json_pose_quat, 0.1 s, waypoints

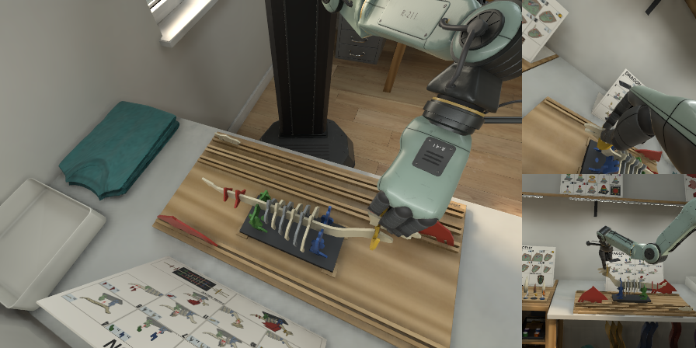R 758 167 230, 4 -12 -99, 88 -47 10, 0, tips 20 47 149, 22 66 150, 8 55 76, -14 51 67. Base. Camera 936 26 656, -52 -17 -84, -10 99 -14
{"arm": {"position": [0.758, 0.167, 0.230], "rotation": [0.064, 0.857, 0.511, -0.014], "gripper": 0.000, "thumb": [0.020, 0.047, 0.149], "index": [0.022, 0.066, 0.150], "middle": [0.008, 0.055, 0.076], "ring": [-0.014, 0.051, 0.067]}, "base": [0.000, 0.000, 0.000]}

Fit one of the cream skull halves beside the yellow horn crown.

{"arm": {"position": [0.756, 0.167, 0.224], "thumb": [0.021, 0.057, 0.145], "index": [0.023, 0.056, 0.147], "middle": [0.008, 0.054, 0.076], "ring": [-0.014, 0.051, 0.068]}, "base": [0.001, 0.000, 0.000]}
